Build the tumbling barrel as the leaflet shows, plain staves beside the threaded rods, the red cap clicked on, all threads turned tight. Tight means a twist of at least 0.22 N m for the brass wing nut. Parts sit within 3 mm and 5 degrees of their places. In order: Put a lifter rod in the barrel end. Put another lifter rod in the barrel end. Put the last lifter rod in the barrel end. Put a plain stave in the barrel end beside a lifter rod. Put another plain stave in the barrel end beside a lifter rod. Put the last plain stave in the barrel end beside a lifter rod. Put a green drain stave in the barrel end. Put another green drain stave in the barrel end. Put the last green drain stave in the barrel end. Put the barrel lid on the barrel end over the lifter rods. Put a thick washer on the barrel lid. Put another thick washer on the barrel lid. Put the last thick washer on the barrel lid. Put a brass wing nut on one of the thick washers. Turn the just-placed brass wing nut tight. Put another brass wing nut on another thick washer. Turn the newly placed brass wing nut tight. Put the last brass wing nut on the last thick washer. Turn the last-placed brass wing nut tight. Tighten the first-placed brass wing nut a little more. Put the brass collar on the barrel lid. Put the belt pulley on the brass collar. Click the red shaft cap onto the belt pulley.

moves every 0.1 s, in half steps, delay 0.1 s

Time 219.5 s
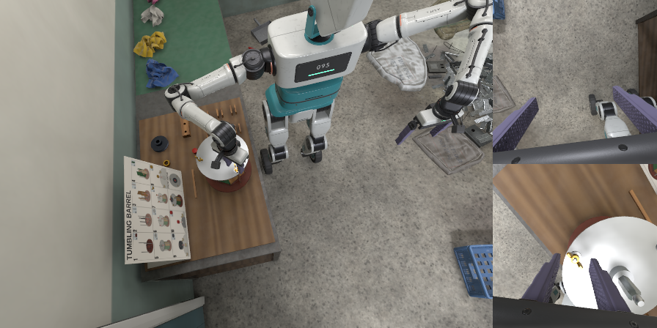C566 R467737350500600500408500540050e418690404 L644734372500600500402500478128e669646440

R500500500500402500500
R500502500500410500482
R500514500500444500500
R500524500
R500526502500498500500
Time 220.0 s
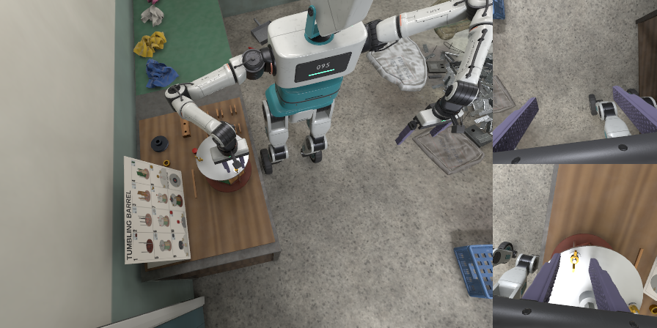C566 R467739350500600500404500471039e418690404 L644734372500600500402500478128e669646440

R500520500500500500468
R500510500
hold
hold
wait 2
R500506500500540500500
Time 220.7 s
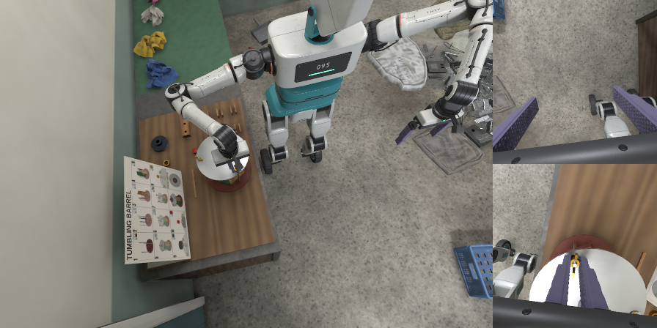C566 R467743350500600500405500470015e418691405 L644734372500600500402500478128e669646440

R500506500500578500500
R500506500500592500500
R500506500502594500500
R500506500502594500500
R500506500500592500500
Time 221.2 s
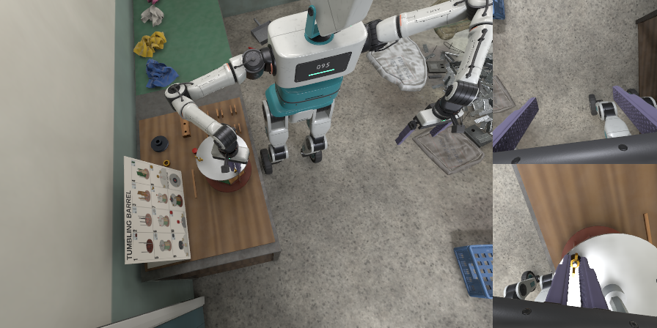C566 R467743350500600500408500540015e418691405 L644734372500600500402500478128e669646440

R500506500500592500500
R500506500500590500500e498494500
R500506500502578500500
R500506500502562500500
R502506500500554500500
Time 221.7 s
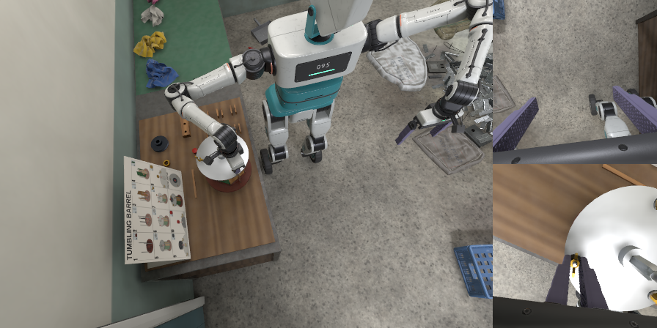C566 R467743350500600500463500593015e418690405 L644734372500600500402500478128e669646440

R502506500500550500500
R500504498500538500500
R500504498500526500500
R500504498500520500500
R500504498500518498500
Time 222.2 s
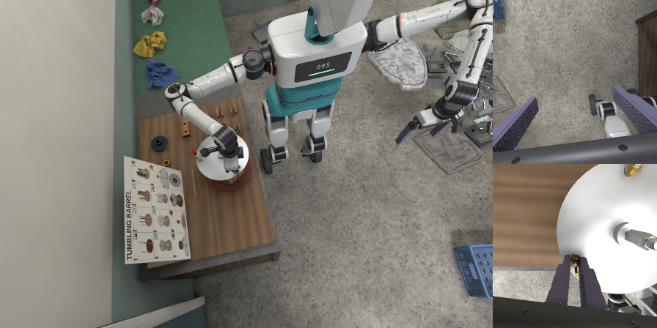C566 R467743350500600500497500600014e418690405 L644734372500600500402500478128e669646440

R500504498500518498500
R500504498500522500500
R500504498500534500500
R500504498500544500500
R500504498500536500500
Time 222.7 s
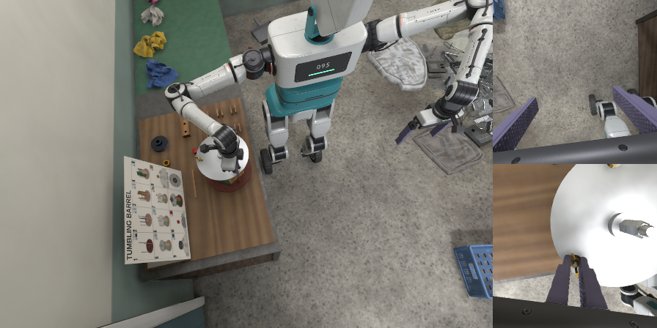C566 R467743350500600500515500599014e418690405 L644734372500600500402500478128e669646440

R500504498500526500500
R500504498500522500500
R500504498500520500500
R500504498500520500500
R500504498500520500500
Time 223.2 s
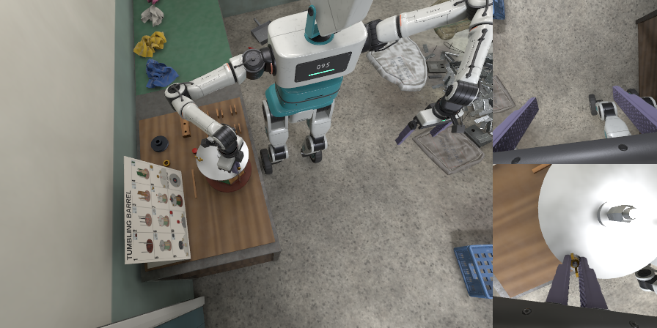C566 R467743350500600500540500592014e418690405 L644734372500600500402500478128e669646440

R500504498500520500500
R500504498500520500500
R500504498500520500500
R500504498500520500500
R500504498500520500500
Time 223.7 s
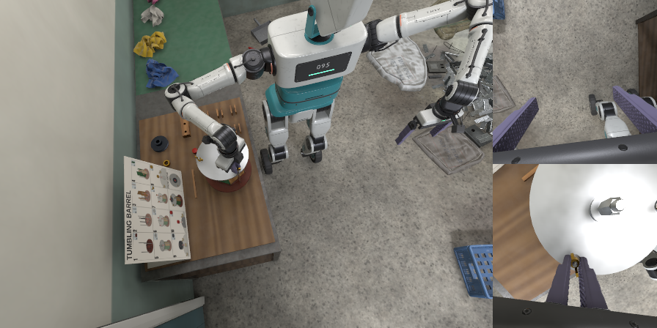C566 R467743350500600500554500584014e418691405 L644734372500600500402500478128e669646440

R500504498500520500500
R500504498500520500500
R500504498500520500500
R500504498500520500500
R500504498500520500500
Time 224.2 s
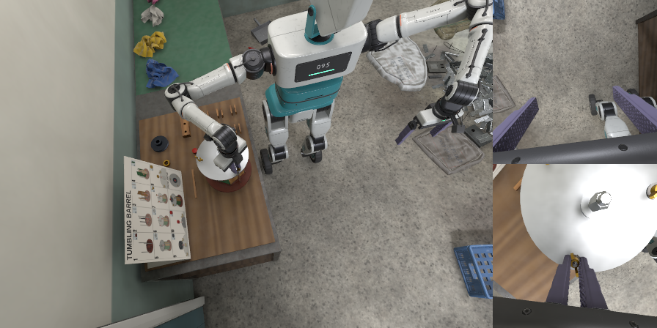C566 R467743350500600500566500575014e418691405 L644734372500600500402500478128e669646440

R500504498500520500500
R500504498500520500500
R500504498500522500500
R500504498500522500500
R500504498500520500500
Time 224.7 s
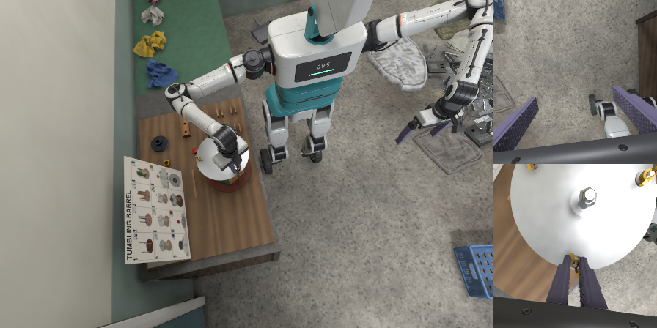C566 R467743350500600500576500565014e418691405 L644734372500600500402500478128e669646440

R500504498500520500500
R500504498500522500500
R500504498500522500500
R500504498500520500500
R500504498500520500500
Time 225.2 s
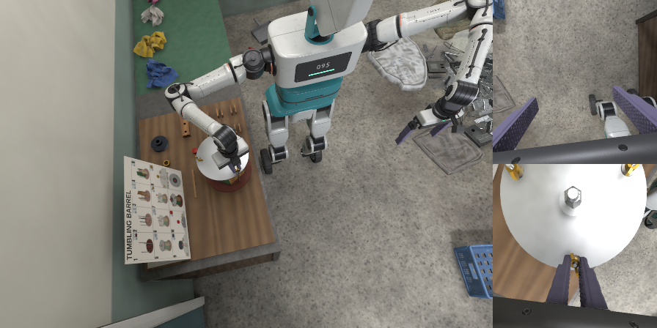C566 R467743350500600500586500552014e418691405 L644734372500600500402500478128e669646440

R500500500500494500500
hold
hold
hold
hold
R500500500500500500520
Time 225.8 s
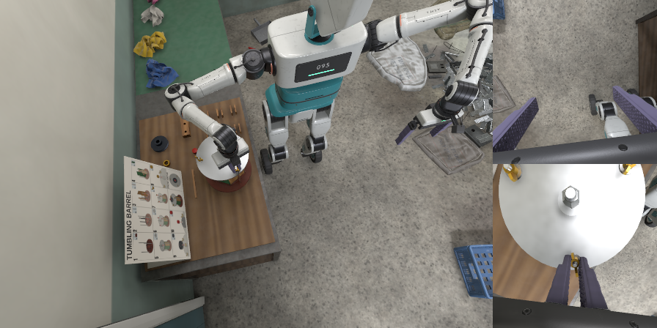C566 R467743350500600500586500551014e418691405 L644734372500600500402500478128e669646440

hold
hold
hold
hold
hold
R500490500
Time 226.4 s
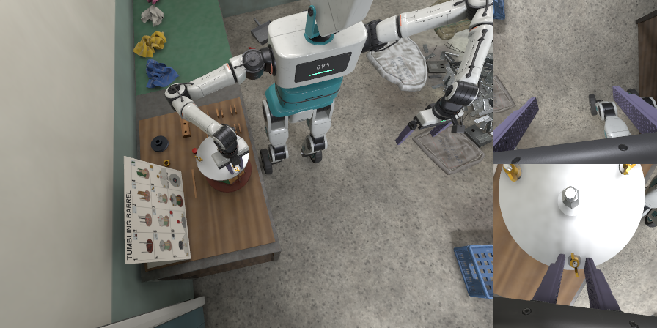C566 R467743350500600500586500551034e418691405 L644734372500600500402500478128e669646440

R500468500
R507452503
R520448511
R542458519500502500503
R562476532
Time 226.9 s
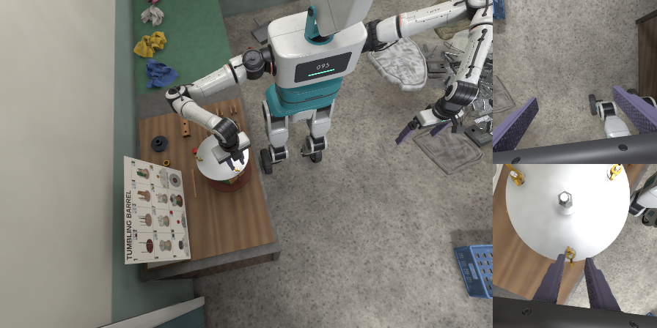C566 R472732353501600500586500550034e420691401 L644734372500600500402500478128e669646440

R575490538500504500505
R578498540
R569498535502504500500e526498459
R553500528e519484470
R533500517e515484481
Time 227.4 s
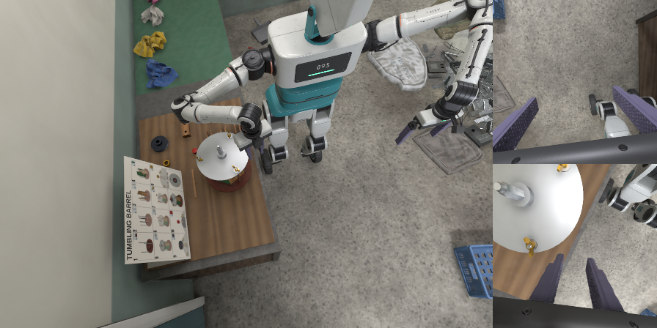C566 R490730362500600500588500548039e426690390 L644734372500600500402500478128e669646440

R515500508
R504500501
hold
hold
B500500496
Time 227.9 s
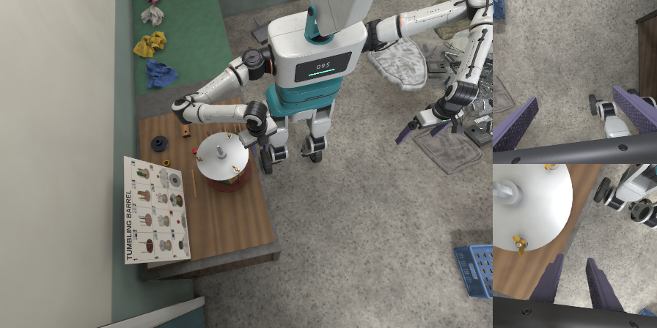C566 R492730363500600500588500548039e427690389 L644734372500600500402500478128e669646440

B500500484
B500500468
R496500501 L498500498 B500500453
B500500442
L498500498 B500500435
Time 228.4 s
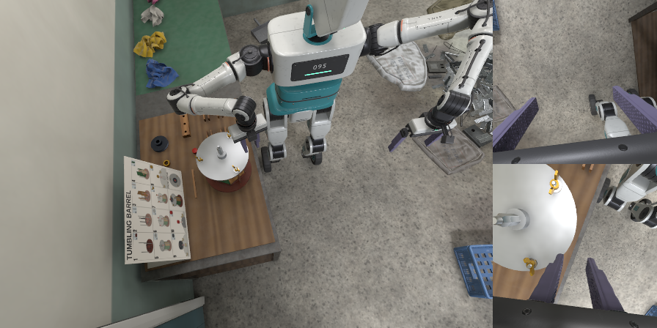C566 R479730371500600500594500535039e418690406 L631734360500600500400500492128e665646423

R500500502500502500500 B500500432
B500500435
R500500500 B500500442
B500500453
B500500468
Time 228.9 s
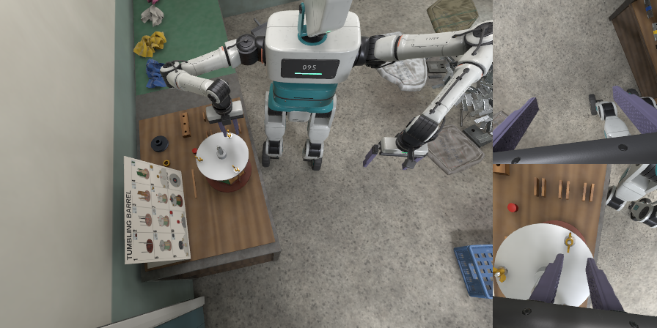C566 R462730388501600500599499514039e410690432 L607734344500600500401500513128e655646400

L502500502 B500500485
R502500498500498502500 L504500501
hold
R502500500500500500500
R500500500
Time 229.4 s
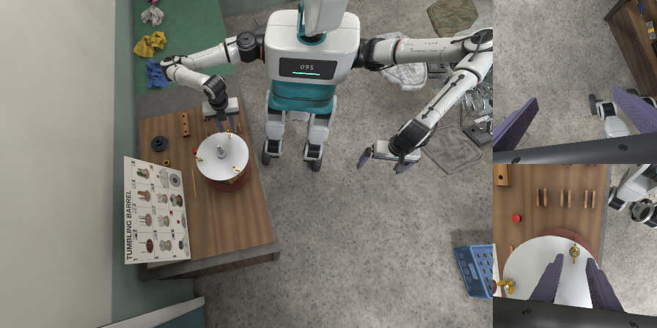C566 R459730391500600500599500510039e409690440 L603734341500600500402500517128e652646394

hold
hold
R500514500
R498530502500502500500
R497534505
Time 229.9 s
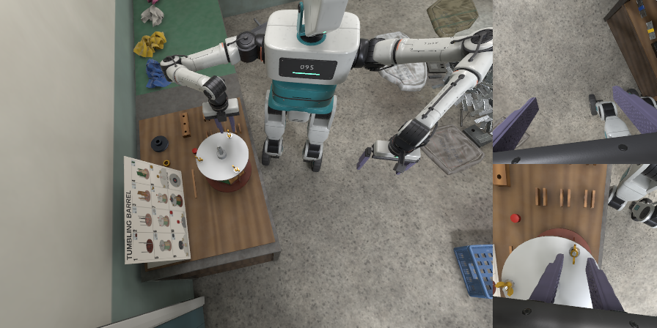C566 R459733391500600500600500509039e409691441 L603734341500600500402500517128e652646394

R496528503
R498516502
hold
hold
hold
R500514498500492500493
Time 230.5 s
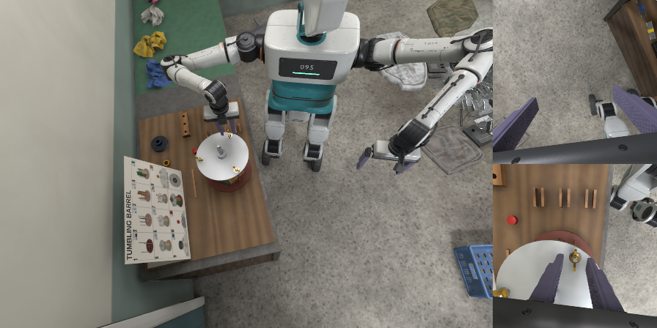C566 R458737391500600500600500509039e408691443 L603734341500600500402500517128e652646394

R502528498500484500500
R502528500500488500500
R500520500
R500512502500498500500
R500504500
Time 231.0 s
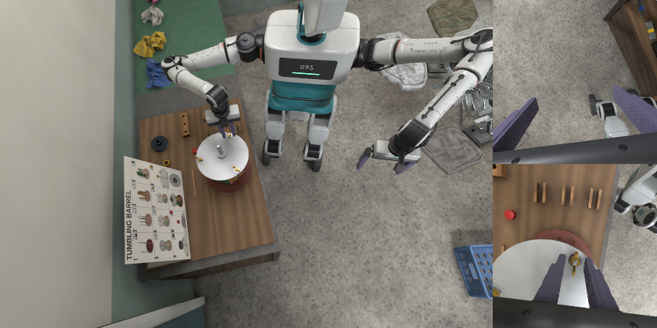C566 R459743391500600500599500517032e408693444 L603734341500600500402500517128e652646394

hold
R500500500500500500468
R500500500
hold
hold
hold
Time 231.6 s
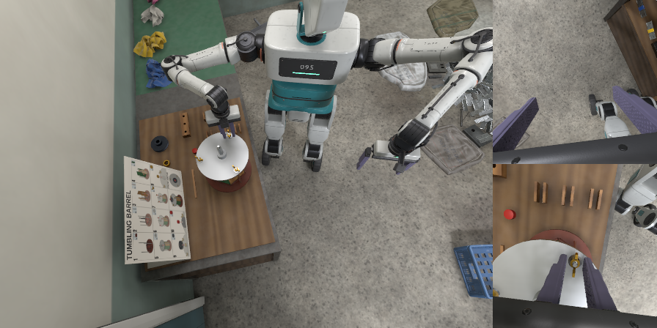C566 R459743391500600500598500517017e408693444 L603734341500600500402500517128e652646394

hold
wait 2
R500500500500522500500
R500500500500544500500
R500500500500552500500
R500500500500550500500
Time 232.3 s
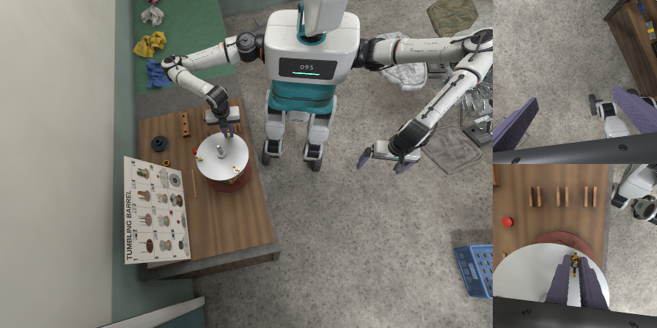C566 R459743391500600500600500497015e408693444 L603734341500600500402500517128e652646394

R500500500500550500500
R500500500500550500500
R500500500500550500500
R500500500500552500500
R500500500500552500500
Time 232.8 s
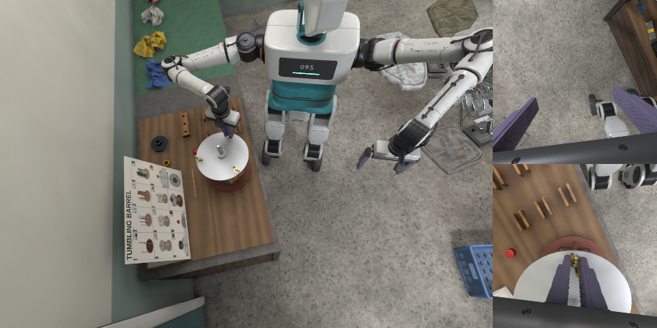C566 R458743391500600500588500452014e408693444 L603734341500600500402500517128e652646394

R502500500500550500500
R502500500500540500500
R502500500500528500500
R500500500500496500500
hold
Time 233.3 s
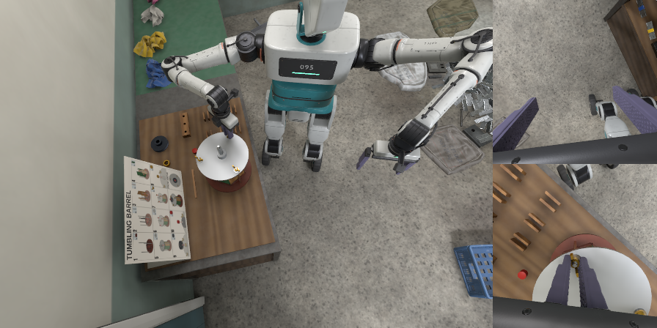C566 R458743391499600500569501427014e408693444 L603734341500600500402500517128e652646394

hold
hold
hold
R500500500500498500520
hold
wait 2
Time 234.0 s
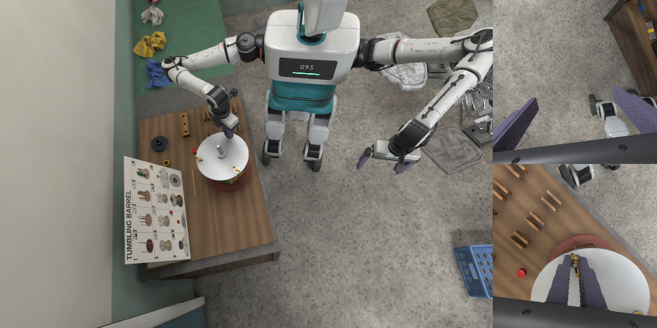C566 R458743391500600500572501431026e408694444 L603734341500600500402500517128e652646394

hold
hold
R500496500
R500474500
R496452499500498500500
R473450494498488500500
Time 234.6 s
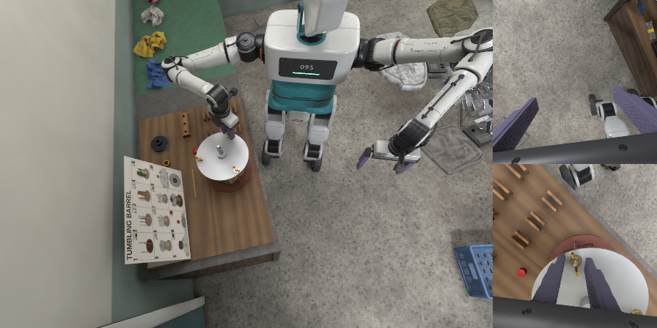C566 R458739391500600500572500431034e408692443 L603734341500600500402500517128e652646394

R444460491498478498504
R419478489498468498500
R406492485496460499506
R402504484496458499500
R400510484496460501500
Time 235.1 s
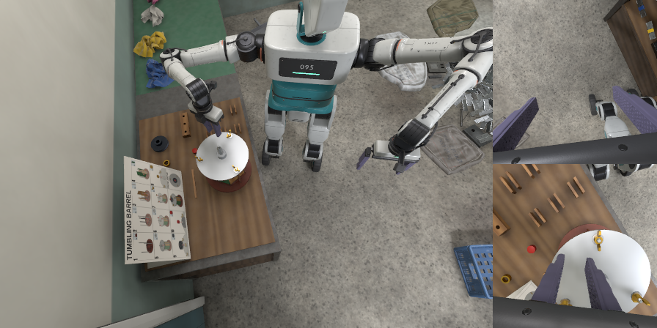C566 R442732389501600498586498450040e407690452 L603734341500600500402500517128e652646394

R402520486494460501500
R404532486494460501504
R411544487494462501500
R416554486494466501500
R419560487494466503500
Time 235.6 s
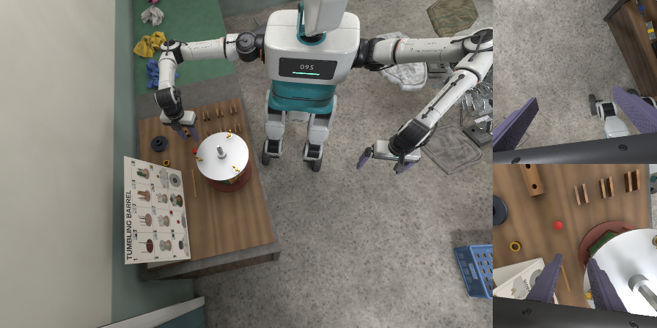C566 R414740385504600494599495488044e406689462 L603734341500600500402500517128e652646394

R421564487494466503504
R423564487494468503500
R423564487494468503500
R421564487494468503500
R421564487492468503503
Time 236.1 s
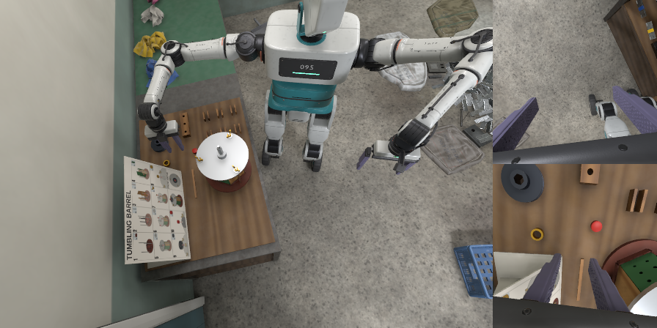C566 R392757382506599491598496519048e406692460 L603734341500600500402500517128e652646394

R423564487492468503500
R427562488494468503500
R445558489496476503500e505520459
R468548491496486503500
R487526494
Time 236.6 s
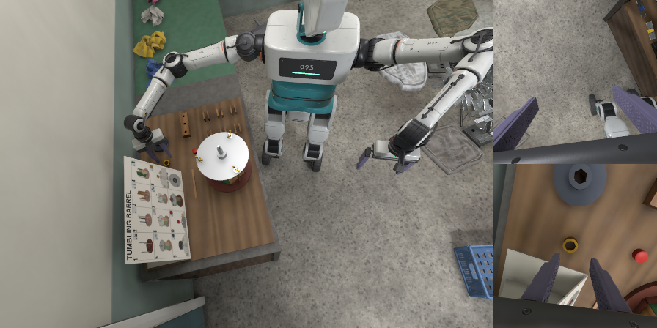C566 R373774379507599488590499544051e408698450 L603734341500600500402500517128e652646394

R496510499500498502500
hold
hold
hold
hold
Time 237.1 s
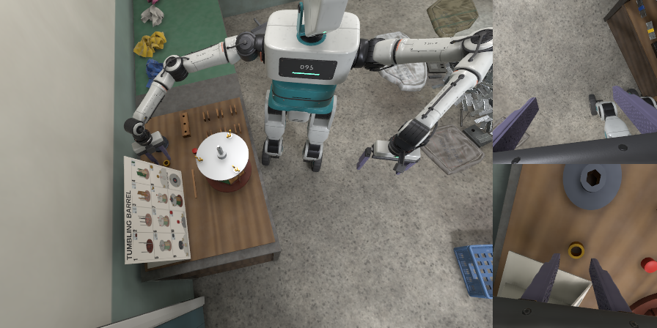C566 R372776379507599488589499546051e408698449 L603734341500600500402500517128e652646394

R500516502
R501532504498502500500
R501538504
R499536504
R500534502
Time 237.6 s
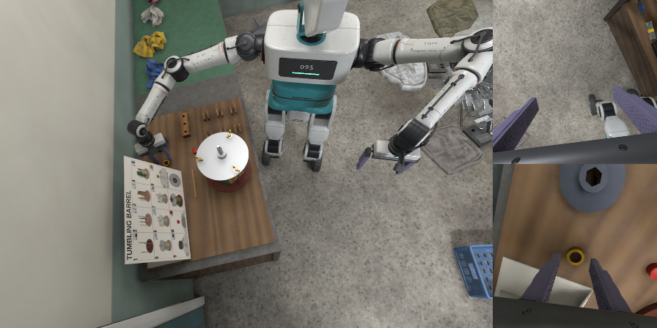C566 R372784379507599487589500545051e408700449 L603734341500600500402500517128e652646394

R500526502
hold
R500502500
hold
R500500500500500502460
R500500500500500502460
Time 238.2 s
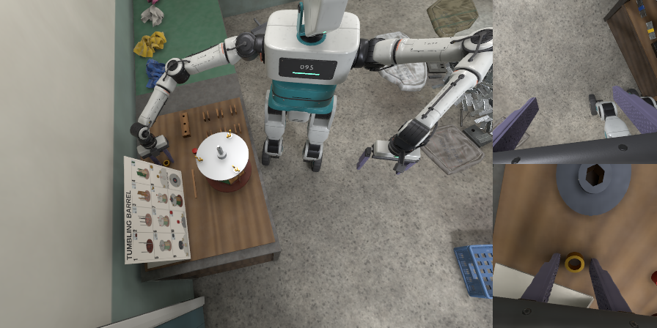C566 R372787380506599487589500545051e408701449 L603734341500600500402500517128e652646394

R498500500500500500460
R498500500500500500460
R500500500500500500470
hold
R502486500
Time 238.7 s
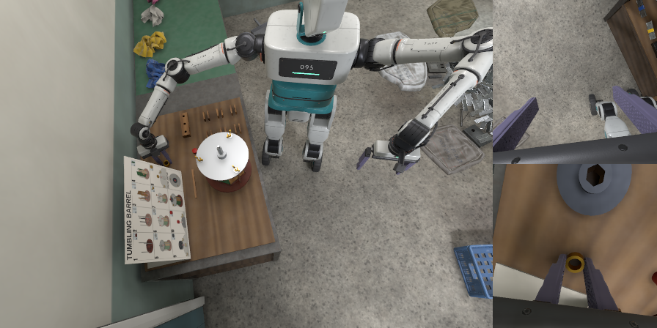C566 R372787380506599487589501545030e408701449 L603734341500600500402500517128e652646394

R502462500
R516440497
R540428495
R556420493
R561416492
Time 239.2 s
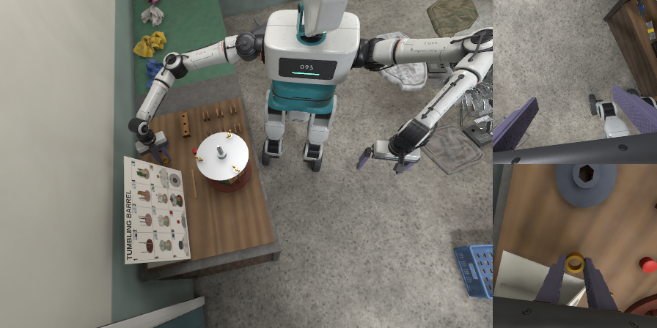C566 R378773379505599487589501545030e407695455 L603734341500600500402500517128e652646394

R563414491
R565414491
R565416491
R565416491
R565416491
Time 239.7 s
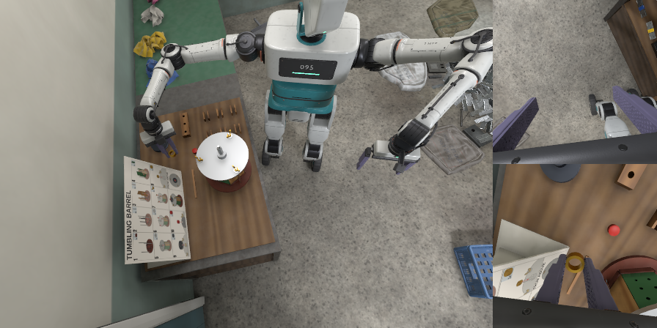C566 R395750376505599487589502545030e406691458 L603734341500600500402500517128e652646394

R565416491
R565416491
R567416491
R573424490
R581436488e505490455
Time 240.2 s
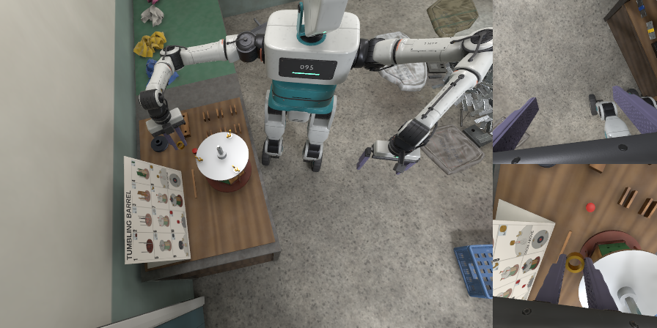C566 R413727374505599487589501545030e407689451 L603734341500600500402500517128e652646394

R591452487e506490452
R599472485e508492452
R603488485e508490454
R605496484e512486453 Le498496500
R589508487e510488466
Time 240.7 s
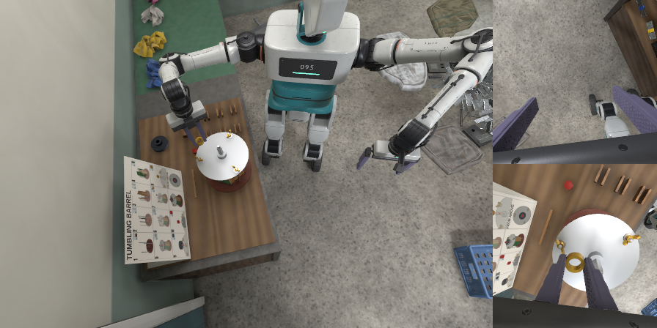C566 R440717370505599487589501545030e409686437 L603734341500600500402500517128e652645394

R561520492e505494483
R534520496
R512512498
R502504500500500498500
hold
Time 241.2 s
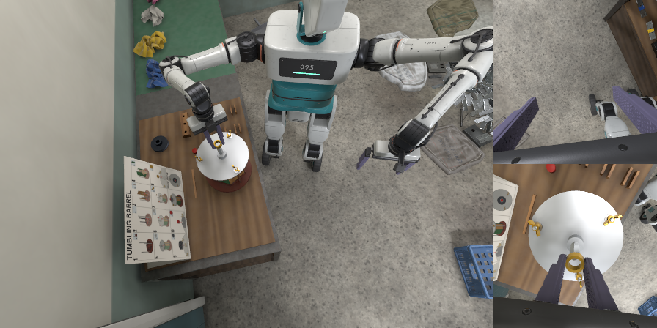C566 R451721368506599487589501545030e410685434 L603734341500600500402500517128e652645394

hold
R498502500
R498506498502500500500
R498508498
R500510500
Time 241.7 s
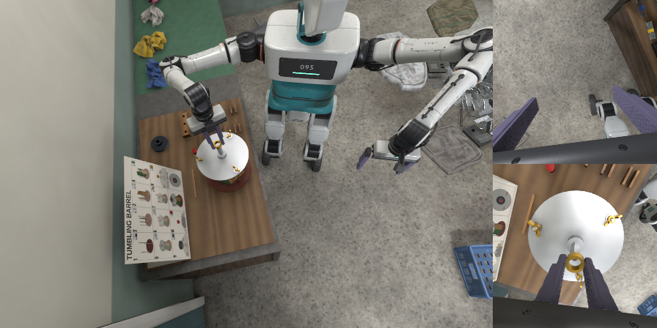C566 R451722368506599488589500545030e410686435 L603734341500600500402500517128e652645394

R500512500
R500512500
R500510500
R500510500
R500510500
